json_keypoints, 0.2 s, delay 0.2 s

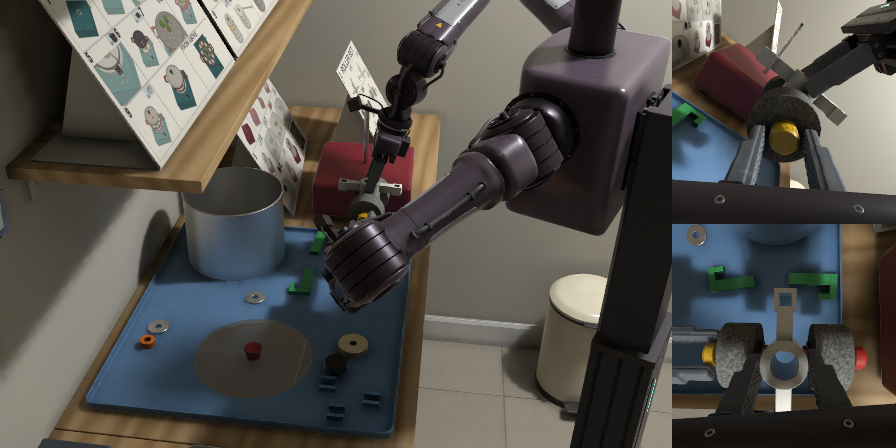R 455 -5 196, 24 20 -95, 46 -89 -7, 41. L 423 82 151, 38 -92 -7, -75 -35 56, 34. Base. Camera -269 1296 1008, 45 -72 -52, -85 -53 1
{"right": {"points": [427.0, -29.4, 309.9, 441.3, 21.9, 198.1, 469.3, -32.3, 193.5]}, "left": {"points": [377.9, 192.8, 159.7, 402.7, 72.5, 166.5, 443.1, 91.2, 136.4]}, "base": [0.0, 0.0, 0.000]}

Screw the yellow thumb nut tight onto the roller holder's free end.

{"right": {"points": [426.3, -29.7, 313.1, 443.0, 17.6, 201.1, 466.6, -28.0, 197.2]}, "left": {"points": [378.0, 193.3, 160.5, 419.7, 78.9, 177.6, 424.9, 85.4, 124.6]}, "base": [-0.1, 0.0, 0.000]}
